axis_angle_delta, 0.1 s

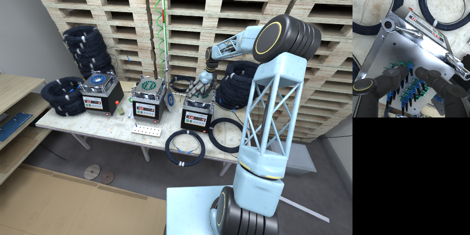R 807 -28 326, -3 7 -100, -23 97 8, 13, tips 0 -19 176, 30 118 163, 0 17 178, -30 117 163. Base. Head -2 50. Camera 18 200 989, 65 -2 -76, -4 -100 0

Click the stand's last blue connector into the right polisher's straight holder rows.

position: -0.3 0.6 2.6; gripper: 1.3; thumb: 0.0 0.0 0.0; index: 0.0 0.6 -0.5; middle: 0.0 0.1 0.0; ring: 0.0 0.7 -0.6
base: 0.0 0.0 0.0
